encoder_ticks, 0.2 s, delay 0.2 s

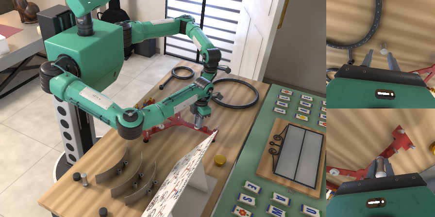R joints 80 6 -80 75 78 -96 13, 627 60 75, -1 -2 -100, 82 -57 1, 24. L joints 88 58 -91 106 -92 88 -133, 569 323 89, 0 0 -100, 0 -100 0, 44. Torso joints 560. Base. Camera 968 -973 1006, -36 70 -62, 88 48 3
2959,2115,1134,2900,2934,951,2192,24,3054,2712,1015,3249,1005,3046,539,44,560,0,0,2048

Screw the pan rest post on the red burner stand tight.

2934,2110,1171,2905,2896,925,2761,14,3054,2713,1015,3250,1005,3046,539,44,560,0,0,2048
